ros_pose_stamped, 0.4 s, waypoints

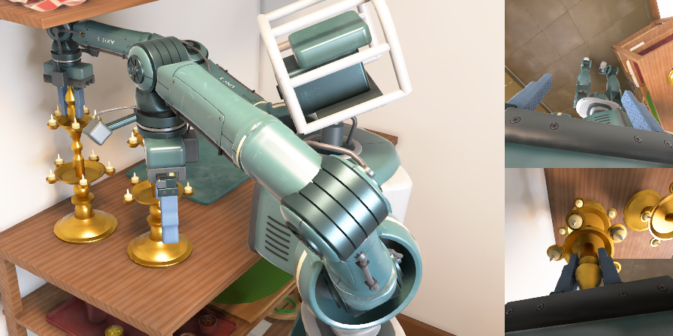R 482 -591 332, 0 0 -100, -84 54 0, 30. L 316 157 468, 0 0 -100, 0 -100 0, 110. Base. Camera 364 931 921, -19 -87 -45, -98 20 2
right_pose: {position: {x: 0.4823, y: -0.5909, z: 0.3319}, orientation: {x: -0.481, y: 0.877, z: 0.000, w: 0.000}}
right_gripper: {position: 0.0299}
left_pose: {position: {x: 0.3159, y: 0.1565, z: 0.4682}, orientation: {x: 1.000, y: 0.001, z: 0.000, w: 0.000}}
left_gripper: {position: 0.1100}
base: {forward: 0.0000, left: 0.0000, turn_left: 0.000}

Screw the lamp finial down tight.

right_pose: {position: {x: 0.4822, y: -0.5909, z: 0.3319}, orientation: {x: -0.104, y: 0.995, z: 0.004, w: -0.002}}
right_gripper: {position: 0.0409}
left_pose: {position: {x: 0.3162, y: 0.1564, z: 0.4683}, orientation: {x: 1.000, y: 0.001, z: 0.000, w: 0.000}}
